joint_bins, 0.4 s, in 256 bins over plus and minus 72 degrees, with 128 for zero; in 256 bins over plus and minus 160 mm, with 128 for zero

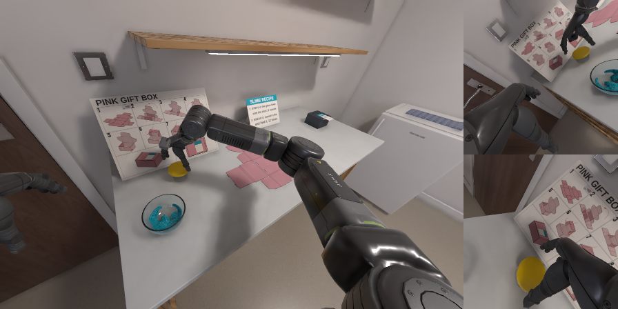R joints 90 35 -73 90 67 -68 26, 614 -112 881, 0 0 -100, 88 47 0, 96, tips 15 -12 123, 24 105 124, 6 106 125, -10 40 66, -22 39 60. L joints 105 61 -78 125 72 -73 48, 478 182 964, 8 -3 -100, -94 34 -8, 96, tips 15 12 123, 21 -106 124, 4 -106 125, -13 -107 122, -28 -104 102. Torso joints 187. Base. Head -31 31. Camera 151 -45 1281, 65 -44 -62, -50 -86 8

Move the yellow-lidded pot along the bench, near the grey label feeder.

122 128 127 127 124 133 128 240 128 133 129 128 120 129 128 122 128 128 128 128 128 128 128 128 128 128 128 128 128 128 255 128 128 128 128 128 128 128 128 128 128 128 128 128 128 128 128 128 128 128 128 128
